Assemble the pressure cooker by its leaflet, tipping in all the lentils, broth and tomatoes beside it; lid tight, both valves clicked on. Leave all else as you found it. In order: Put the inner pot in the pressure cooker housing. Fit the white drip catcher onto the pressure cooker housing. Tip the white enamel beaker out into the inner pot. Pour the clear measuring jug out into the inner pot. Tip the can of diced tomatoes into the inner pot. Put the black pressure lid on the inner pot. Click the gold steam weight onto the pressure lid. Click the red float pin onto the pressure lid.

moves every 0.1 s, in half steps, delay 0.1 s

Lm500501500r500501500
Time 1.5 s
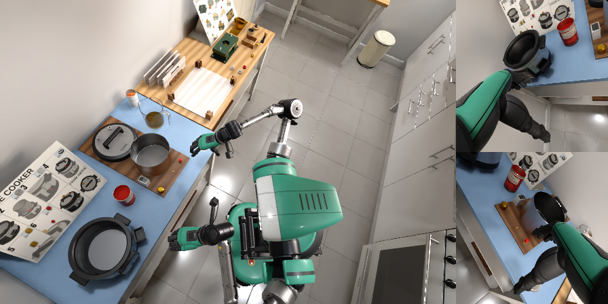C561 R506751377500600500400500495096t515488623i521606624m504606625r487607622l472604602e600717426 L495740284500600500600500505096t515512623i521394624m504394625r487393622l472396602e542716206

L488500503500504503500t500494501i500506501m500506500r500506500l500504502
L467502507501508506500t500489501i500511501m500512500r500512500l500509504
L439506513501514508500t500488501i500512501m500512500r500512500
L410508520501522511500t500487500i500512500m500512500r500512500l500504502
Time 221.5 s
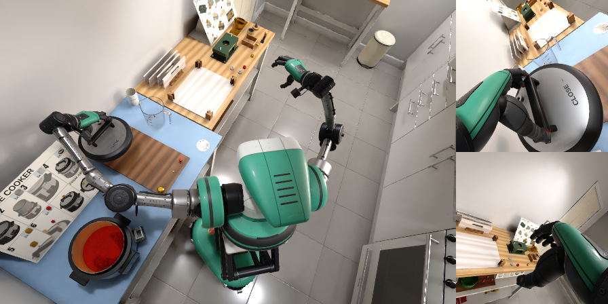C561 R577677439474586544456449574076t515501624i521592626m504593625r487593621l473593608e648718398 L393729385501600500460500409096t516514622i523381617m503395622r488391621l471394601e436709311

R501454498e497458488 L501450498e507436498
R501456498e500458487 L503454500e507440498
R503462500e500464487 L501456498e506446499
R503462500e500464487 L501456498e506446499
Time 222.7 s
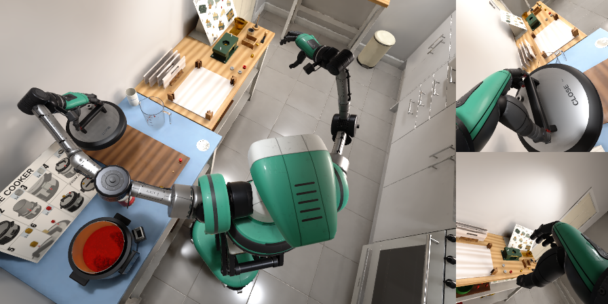C561 R577650440474586544455449574076t515501624i521592626m504593625r487593621l473593608e647691391 L393702385501600500460500409096t516514622i523381617m503395622r488391621l471394601e439674311

R503462500e498464493 L502458501e505456504
R503460500e498462493 L502456501e505454507
R503462500e498462493 L501456498e503456505
R502466501e498466493 L501458498e505458504
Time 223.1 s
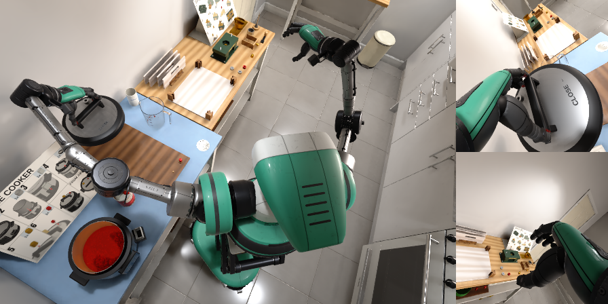C561 R577642440474586543455449574076t515501624i521592626m504593625r487593621l473593608e647683390 L392694385501600500460500409096t516514622i523381617m503395622r488391621l471394601e440665312

R503462500e497464495 L503458500i495547508m507502500e503458505
R503462500e497464495 L503458500e503460505
R503468500e498468496 L503464500e502464504
R500470500e498470496 L503464500500500500500e502464504
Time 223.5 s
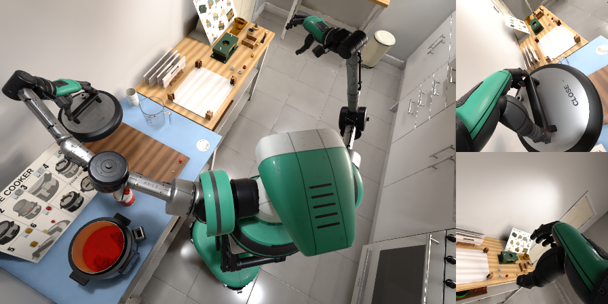C561 R577634440474586544455449574076t515501624i521592626m504593625r487593621l473593608e646676389 L393687385501600500460500408096t516514622i524381617m504395622r488391621l471394601e441656312

R500466500e498466496 L503460500e503462505
R503466500e497466498 L503460500e503462505
R503468500e497470498 L501464498e502466504
R503468500e497470498 L501464498e500466503
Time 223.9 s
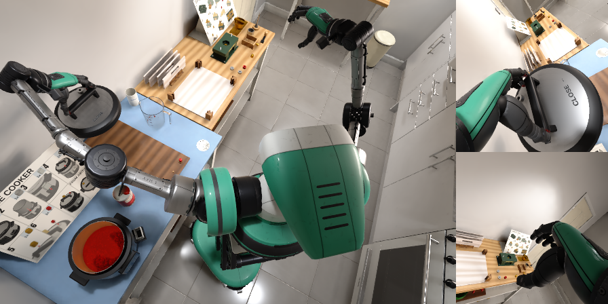C561 R577628440474586544455449574076t515501624i521592626m504593625r487593621l473593608e646669388 L392680386501600500460500408096t515514622i524381617m504395622r488391621l471394601e441649313

R503466500e497468498 L503462500e500464503
R503470500e497470498 L503464500e500466503
R503476500e498476499 L503470500e500470500
R503484500e498484499 L503480500500500500500e498476499
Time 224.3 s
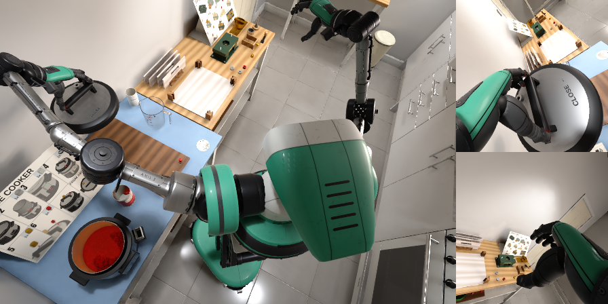C561 R577621441474586544455449574076t515501624i521592626m504593625r487593621l473593608e645663388 L392673386501600500460500408096t515514622i524381617m504395622r488391621l471394601e442642313

Le497490498
hold
L501494498
hold
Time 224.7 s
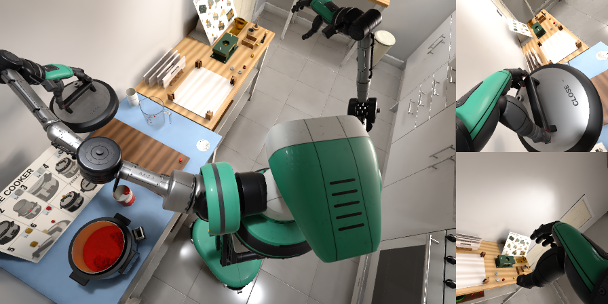C561 R577621441474586544455449574076t515501624i521592626m504593625r487593621l473593608e645662387 L392673386501600499460500408096t515514622i524381617m504395622r488391621l471394601e441641313

hold
L499498479500492500500
L495508455500484500500
R501496496 L490520426500474500500t501468502i493546508m507502500
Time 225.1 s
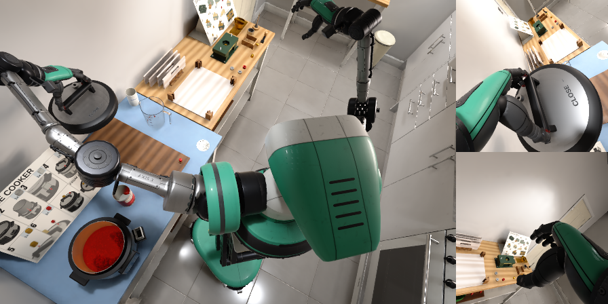C561 R577621441474586543455449574076t515501624i521592626m504593625r487593621l473593608e645662387 L392675382501600499465499406096t515513622i524381617m504395622r488391621l471394601e439643305

R499494494500500500500 L488528406500466500500
L487536395501460498500
R502498497 L488540390501454498500e514658437
L491544383500450500500e531644448
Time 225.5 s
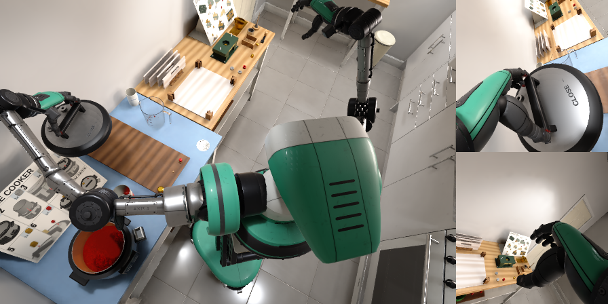C561 R577620440474586543455450574076t515501624i521592626m504593625r487593621l473593608e645662387 L389683361501600501494501400096t516513622i524381617m505394622r488391621l471394601e438671287

L493544374498448499500e544620448
L500544372498448499500e551600449
R504498498 L507546370497446500500e560588448
L514546370497446500500e567578448
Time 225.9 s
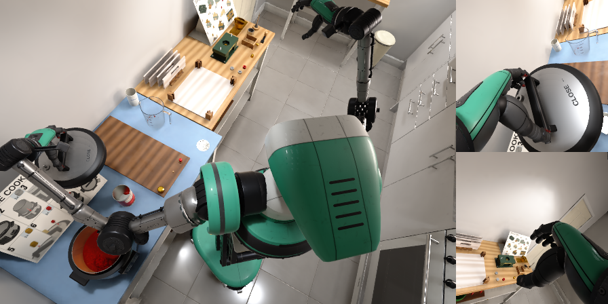C561 R577621441474586543455450574076t515501624i521592626m504593625r487593621l473593608e645662387 L388694334500600501533501406096t516513622i524381617m505395622r488391621l471394601e450696276

L520548373497446498500
L527548376497446498500
L535546379498446499500
L544546381497446500500
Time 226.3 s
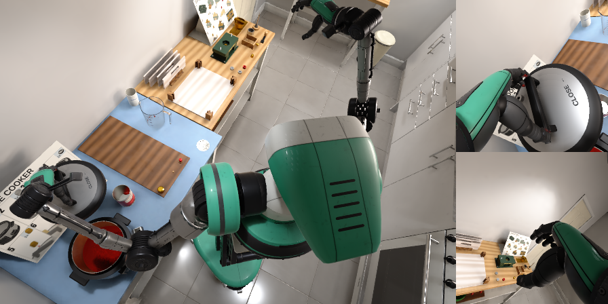C561 R577621440474586543455450574076t515501624i521592626m504593625r487593621l473593608e645662387 L394707304500600502572501431096t516513622i524381617m505394622r488391621l471394601e467711267

L551546382496446499500
L557546384497448498500
L561544388498450499500
L567544390497450500500
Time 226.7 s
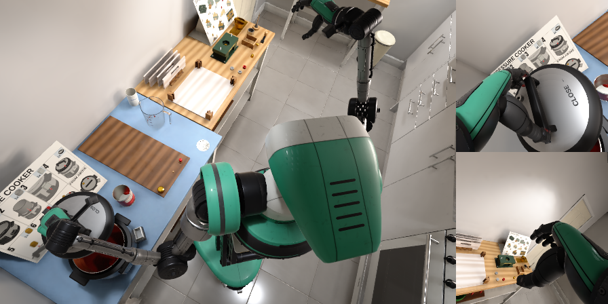C561 R577620440474586543455450574076t515501624i521592626m504593625r487593621l473593608e645662387 L406718280500600501593501464096t516513622i524381617m505395622r488391621l471394601e489721263

L569544394497450500500
L566538404498456499500
L559532417498462499500
L544522435498470499500e551512520
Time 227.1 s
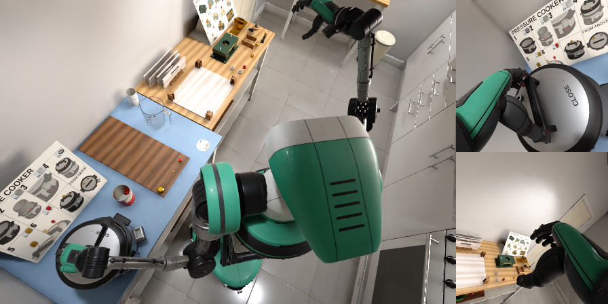C561 R577620440474586543455449574076t515501624i521592626m504593625r487593621l473593608e645662387 L419727261500600501600500495096t516514622i524381617m505395622r488391621l471394601e509726265

L531514455498480499500e523516529
L515506478498490499500e505512522
L503498492
hold
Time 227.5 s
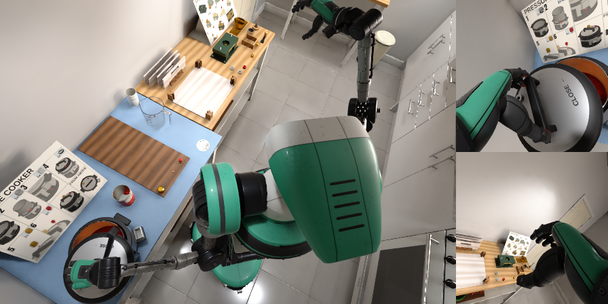C561 R577620440474586543455450574076t515501624i521592626m504593625r487593621l473593608e645662387 L422729257500600500600500502096t516513622i524381617m505395622r488391621l471394601e512728269

hold
hold
hold
L502494501499500502500
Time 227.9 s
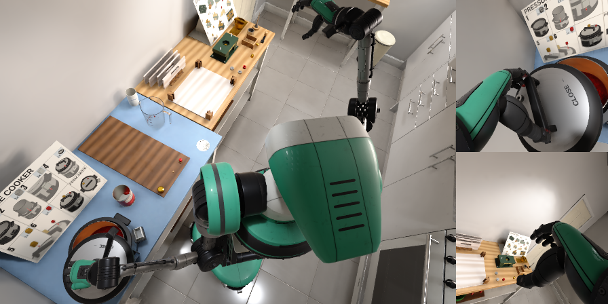C561 R577620440474586543455449574076t515501624i521592626m504593625r487593621l473593608e645662387 L422729257500600500600500502096t516513622i524381617m505395622r488391621l471394601e512728269

hold
L502494501
hold
hold
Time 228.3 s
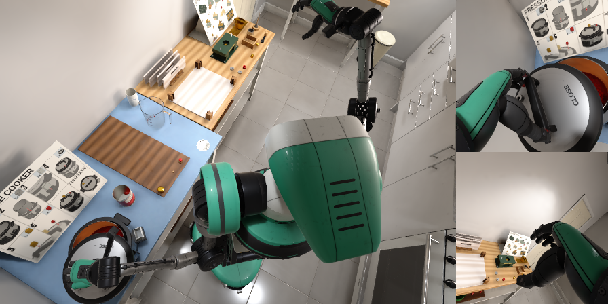C561 R577620440474586543455449574076t515501624i521592626m504593625r487593621l473593608e645662387 L422729257500600500600500502096t516513622i524381617m505395622r488391621l471394601e513728269

L496496512500508500500e487504510
L488496524498516499500e481506511
L480498541496524499500e479502501
L474502551496530499500
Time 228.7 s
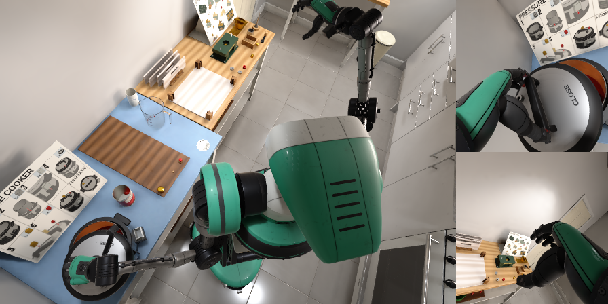C561 R577620440474586543455449574076t515501624i521592626m504593625r487593621l473593608e645662387 L419729263501600498599499488096t516514622i524381617m505395622r488391621l471394601e509729270

L471502556496536499500
L471502559496536499500
L477510548496530499500
L484520533497520500500
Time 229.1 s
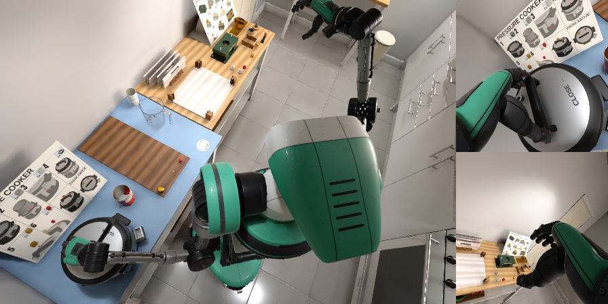C561 R577620440474586543455449574076t515501624i521592626m504593625r487593621l473593608e645662387 L413731273501600494594497467096t516513622i524381617m505395622r488391621l471394601e504728269

L492526517499510502500
L501528506
L503516500
hold
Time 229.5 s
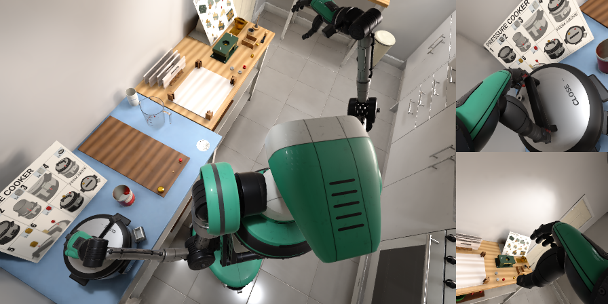C561 R577620440474586543455449574076t515501624i521592626m504593625r487593621l473593608e645662387 L412737275501600493593497463096t516514622i524381617m505395622r488391621l471394601e506728270

hold
hold
L501500498
L500506497
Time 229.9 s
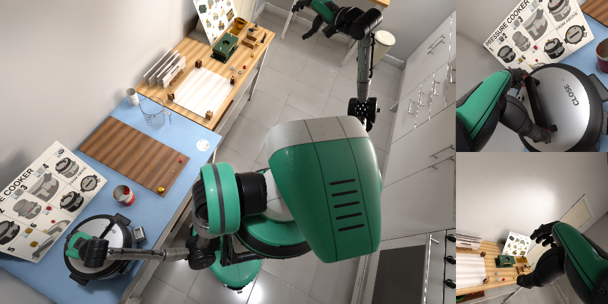C561 R577620440474586543455449574076t515501624i521592626m504593625r487593621l473593608e645662387 L412738275501600493593497463096t516514622i524381617m505395622r488391621l471394601e506728270

L501506498
L502504501
L502500501
hold
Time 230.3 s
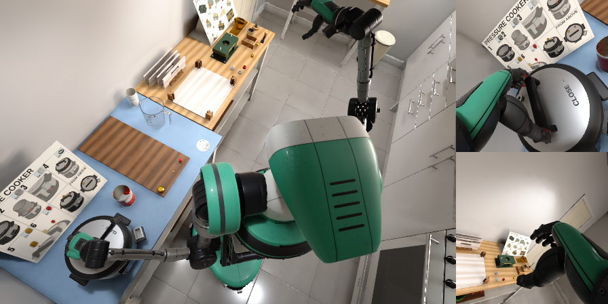C561 R578620440474586543455449574076t515501624i521592626m504593625r487593621l473593608e645662387 L413739274500600494593498463096t516514622i524381617m505395622r488391621l471394601e507729270

L499498502
hold
hold
hold
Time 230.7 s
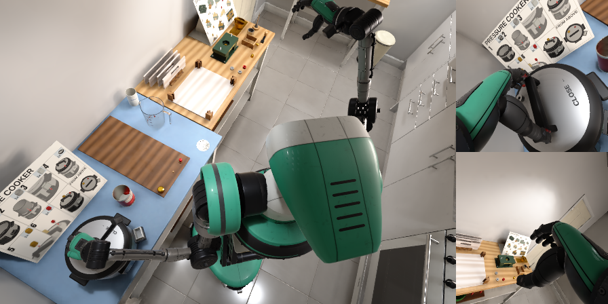C561 R577620440474586543455449574076t515501624i521592626m504593625r487593621l473593608e645662387 L413739274500600494593498463096t516514622i524381617m505395622r488391621l471394601e508729270

hold
L499498502500502497500
L499500502500512497500
L497504500500522500500
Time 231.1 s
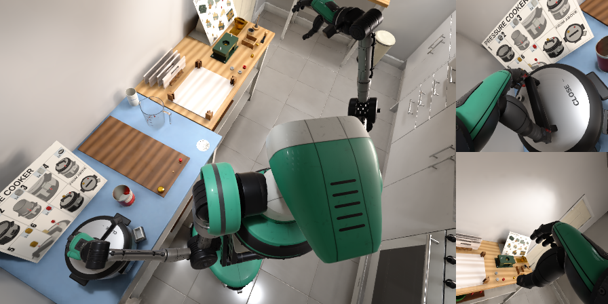C561 R577620440474586543455449574076t515501624i521592626m504593625r487593621l473593608e645662387 L412740274500600494591498460096t517514622i523381617m505395622r488391621l471394601e507728270

L497506500500532500500
L497506500500538497500
L497506500500540497500
L497506500498540499500
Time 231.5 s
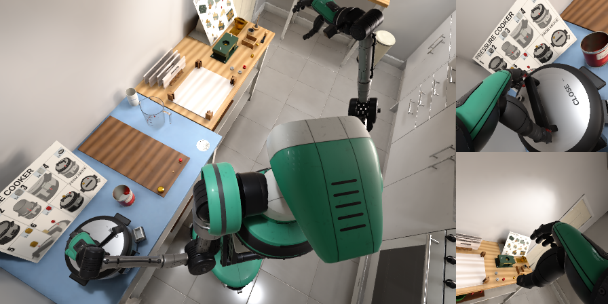C561 R578620440474586543455449574076t515501624i521592626m504593625r487593621l473593608e645662387 L412740274498600494576498435096t517514622i523381617m505395622r488391621l471394601e504726265

L497506500498540499500
L499506502501540498500
L498506503501542498500
L496506502500542497500t498467502m508501500
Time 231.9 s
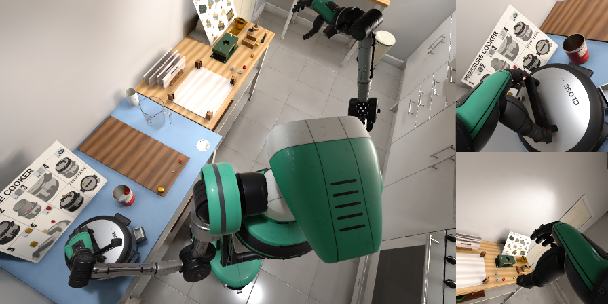C561 R578620440474586543455449574076t515501624i521592626m504593625r487593621l473593608e645662387 L412740274496600495554498416096t517514622i523381617m505395622r488391621l471394601e500723260

L497506500498540499500
L499506502500540500500
L498506503500540497500
L498506503500542497500
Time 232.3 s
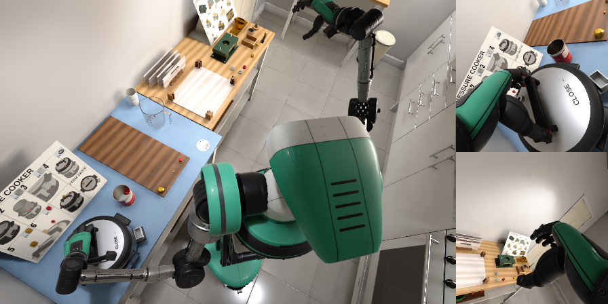C561 R578620440474586543455449574076t515501624i521592626m504593625r487593621l473593608e645662387 L411740274496600496528497404096t517514622i523381617m505395622r488391621l471394601e495719256

L498506503500542500500t497467503i495546508
L498506503500540500500
L498506503498540499500
L499506502498542499500
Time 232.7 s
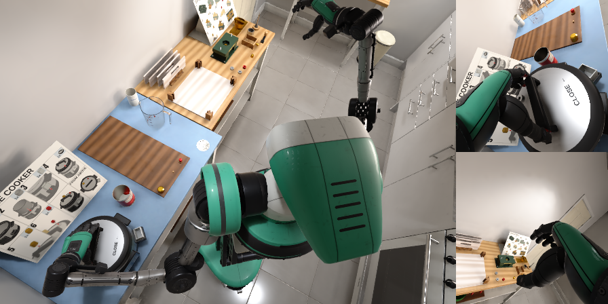C561 R578620440474586543455449574076t515501624i521592626m504593625r487593621l473593608e645662387 L411740274494600498499498400096t518515622i524382618m506395623r488391621l471394601e489715253

L499506502498542499500
L499506502498542499500
L499506502498542499500
L502506501498542499500
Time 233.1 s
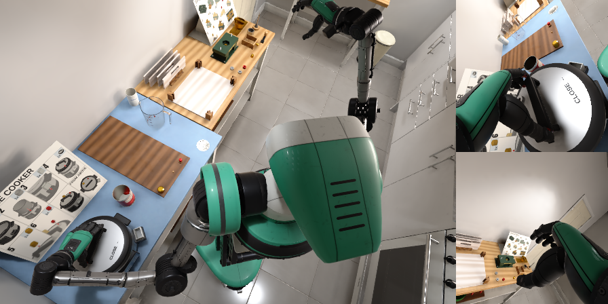C561 R577620440474586543455449574076t515501624i521592626m504593625r487593621l473593608e645662387 L410740274494600499473498404096t524515622i522382618m504396623r488391621l471394601e483711252

L502504501498534499500t490466503
L503506500500524500500
L504506498500518500500t486466503i498546508
L504506498498518499500
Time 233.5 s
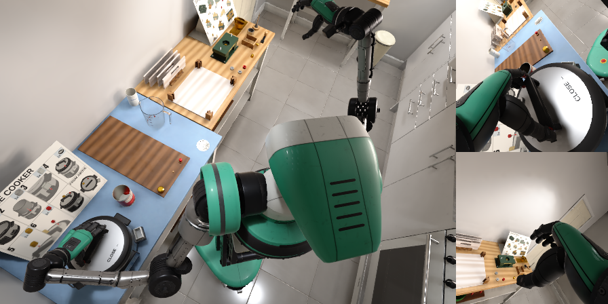C561 R577621441474586543455449574076t515501624i521592626m504593625r487593621l473593608e645662387 L410740274493600500462498407096t525515622i521382618m503397623r488391621l471394601e480709252

L503506500500518497500t484465502i499546508
L503506500500518497500
L503504500498520499500t483465502i499546508
L504506498500520500500
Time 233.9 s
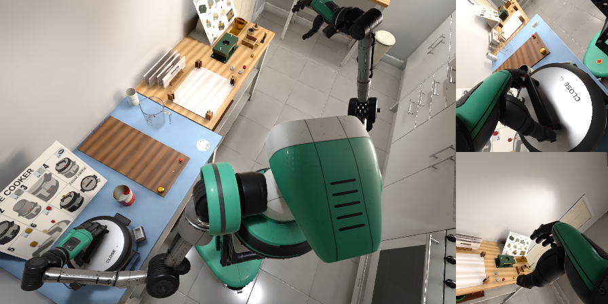C561 R577620440474586543455449574076t515501624i521592626m504593625r487593621l473593608e645662387 L410740274494600500456498410096t525514622i522382618m504396623r488391621l471394601e478708252

L504506498500520500500t482465502i499547508m510500499
L503504500498520499500
L503506500500518497500t482465502
L500496500500500500500
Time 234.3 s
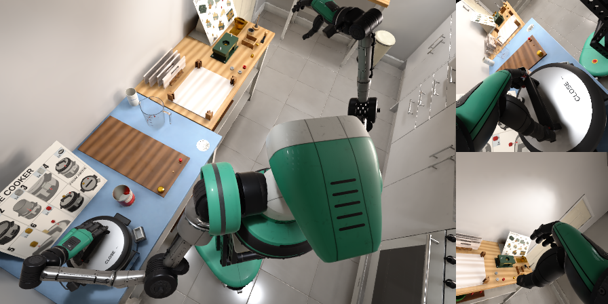C561 R577621441474586543455449574076t515501624i521592626m504593625r487593621l473593608e645662387 L410740275494600500453498412096t525515622i521382618m503397622r488391621l471394601e477707252

Lt480464502i500546508
hold
L500498500t482465502
hold
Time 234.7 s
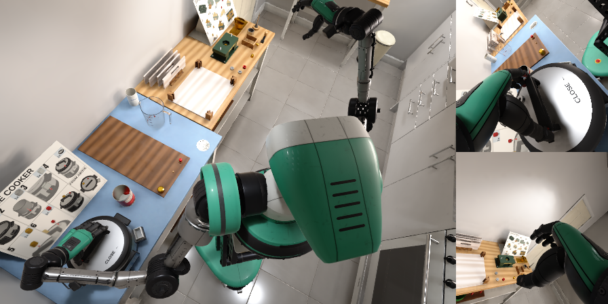C561 R577620440474586543455449574076t515501624i521592626m504593625r487593621l473593608e645662387 L410740274494600500457498410096t522514622i524382618m506396622r488391621l471394601e478708252

hold
hold
hold
hold
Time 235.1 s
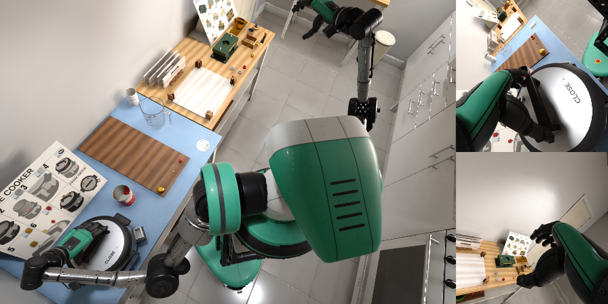C561 R577620440474586543455449574076t515501624i521592626m504593625r487593621l473593608e645662387 L410740274494600500457498410096t522515622i524382618m506396622r488391621l471394601e478708252

hold
hold
Lt485466502i497542508m506500499
L500500500500502500500t494483503i498520507m502500500e500490490
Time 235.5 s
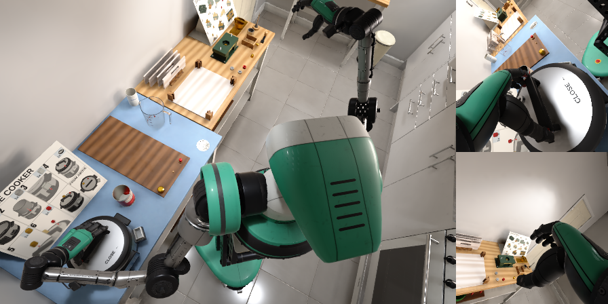C561 R577620440474586543455449574076t515501624i521592626m504593625r487593621l473593608e645662387 L410740274494600500458498409096t522515622i525382618m506396622r488391621l471394601e478708252

L500500500500496500500t500501500i501500500m500499500e507486482
L500500500500498500500t501501499i499499499r500499499l500499499e503488487
Lt501501499i499499499m500498500r500498499l500498498
Lt501501499i498499499m500497500r500497498l500497498
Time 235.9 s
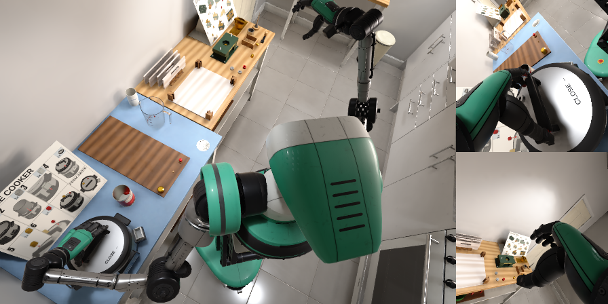C561 R577620440474586543455449574076t515501624i521592626m504593625r487593621l473593608e645662387 L410740274494600500460498408096t522517621i525380616m505395622r487391620l471393600e479706249

L500498500500500500500t500503498i499497498m500496500r500496498l500496497
L500492500500494500500t497508495i498493494m500489496r500491494l500493494e503496492
L501484498500488500500t495512493i498490491m499485492r500487491l500490491e508490486
L501476498500480500500t496513491i498493493m499482489l499490491e514488483
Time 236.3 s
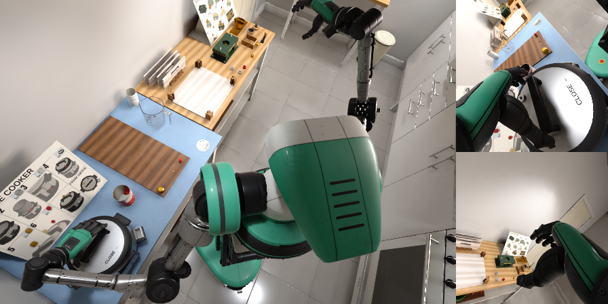C561 R577621441474586543455450574076t515501624i521592626m504593625r487593621l473593608e645662387 L410739274494600500464498407096t519525616i523373611m505384619r487381614l471385594e480705248

L500468500500474500500t496507494i498497496r500491493l499493493e517492485
L500466500500472500500t498503496l499496496
L500466500500474500500t499501498i499501501
L500472500500478500500i500503502m499500500
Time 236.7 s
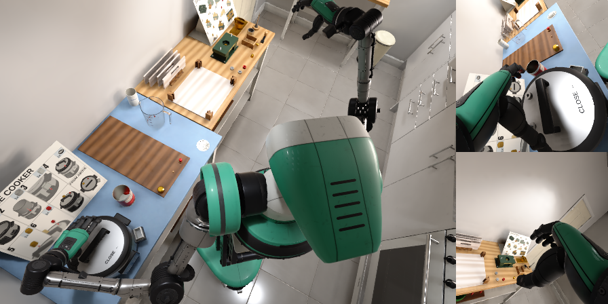C561 R577620440474586543455449574076t515501624i521592626m504593625r487593621l473593608e645662387 L410732274494600498483498401096t516533609i521370607m505372611r487372607l470378587e483704245

L500482500500484500500i500503503
L500490500500492500500t499500500
hold
hold
